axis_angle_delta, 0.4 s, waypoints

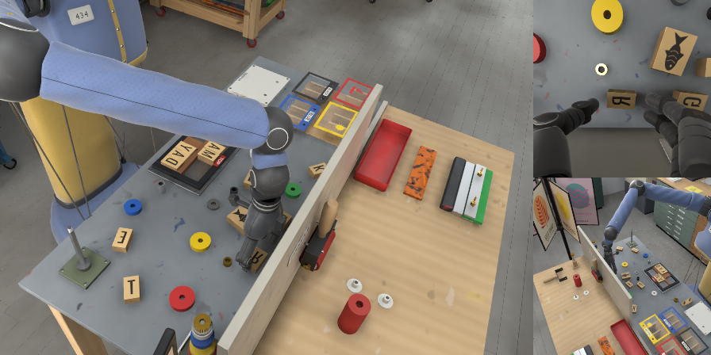R 909 -227 59, 0 0 -100, -6 100 0, 75, tips 0 -50 176, 15 48 178, -15 48 178. Base. Camera 1172 -742 938, -32 60 -73, 82 56 11

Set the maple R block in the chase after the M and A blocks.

position: 0.1 -0.1 -0.3; rotation: -0.38 0.18 -0.91 0.7; gripper: 7.6; thumb: 0.0 0.0 0.0; index: 0.0 0.0 0.0; middle: 0.0 0.0 0.0
base: 0.0 0.0 0.0
